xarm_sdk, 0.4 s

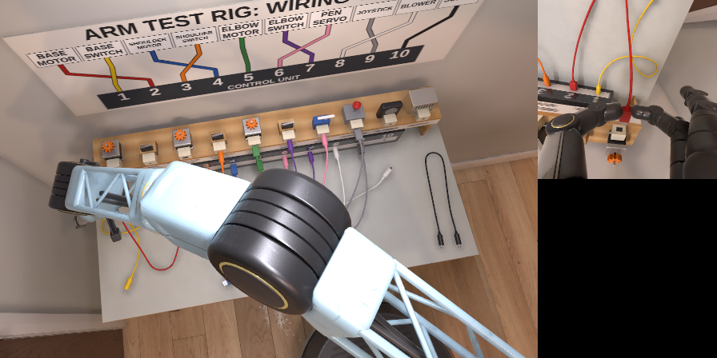R 713 607 153, 22 5 -97, -8 100 3, 11, tips 0 -19 158, 30 94 176, 0 15 159, -30 95 176. Base. Camera 362 338 1157, 28 -8 -96, -27 -96 0
arm.set_servo_cartesian([713.2, 607.3, 153.1, 178.1, 12.8, -176.1])
arm.set_gripper_position(62)
arm.move_thumb(0.0, -19.1, 157.6)
arm.move_index(30.3, 94.3, 175.9)
arm.move_middle(0.0, 15.3, 159.4)
arm.move_ring(-30.3, 94.8, 176.2)
base.move(0.0, 0.0, 0.0)

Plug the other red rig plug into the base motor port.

arm.set_servo_cartesian([734.7, 604.1, 142.3, 178.4, 13.3, -177.6])
arm.set_gripper_position(0)
arm.move_thumb(0.0, -9.1, 152.6)
arm.move_index(30.3, 92.3, 176.9)
arm.move_middle(0.0, 1.4, 153.4)
arm.move_ring(-30.3, 91.8, 177.2)
base.move(-0.1, 0.0, 0.0)
